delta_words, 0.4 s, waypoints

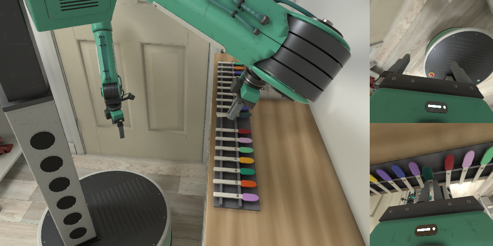R 148 530 719, -36 93 5, -10 1 -99, 11. L -308 886 1077, 0 100 0, 47 0 -88, 110. Camera 1412, 1 62 78, 100 -1 0

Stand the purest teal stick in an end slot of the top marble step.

R right 28 up 80 away 99 tipnear 3 tipright 26 close 5 L right 0 tipaway 0
